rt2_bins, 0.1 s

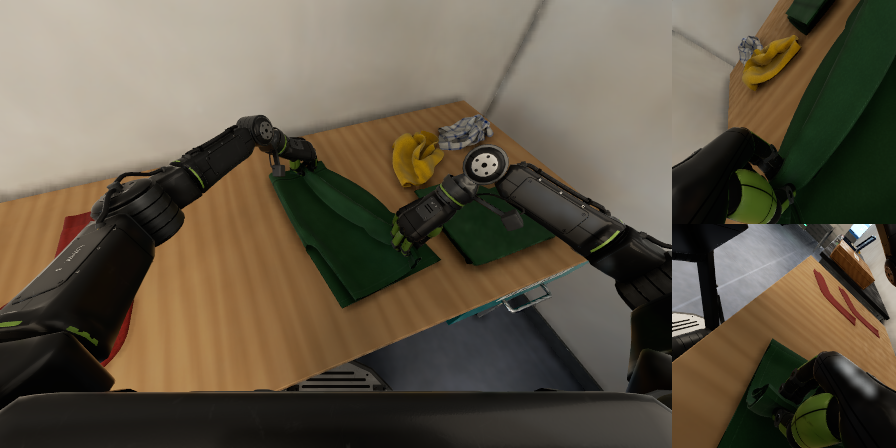R 382 -169 894, 1 0 -100, -39 92 0, 0, tips 16 44 122, 20 59 125, 4 59 125, -13 54 122, -28 56 110. L 673 97 849, 22 9 -97, -40 92 -1, 0, tips 16 -44 122, 20 -60 125, 4 -58 125, -13 -54 122, -28 -56 109. Base. Head 0 54. Camera 97 -1 1388, 58 0 -81, 0 -100 0

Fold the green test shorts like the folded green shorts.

0 129 127 124 128 128 128 255 128 128 128 128 128 128 128 128 128 128 128 128 128 128 128 128 128 127 128 128 128 254 128 128 128 128 128 128 128 128 128 128 128 128 128 128 128 128 128 128 128 128
